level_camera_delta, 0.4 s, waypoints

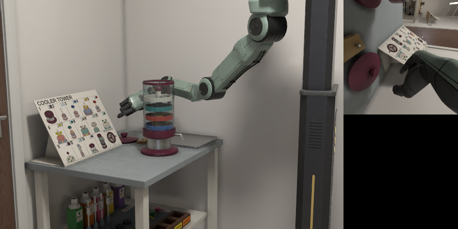R -240 412 2355, -71 56 42, -51 0 -86, 28, tips 20 24 149, 20 88 150, 8 52 90, -13 48 80. Camera 548, 0 17 98, 100 1 0

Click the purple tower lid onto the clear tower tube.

R500556500500500500501t500500500i500500500m500500501r500500499
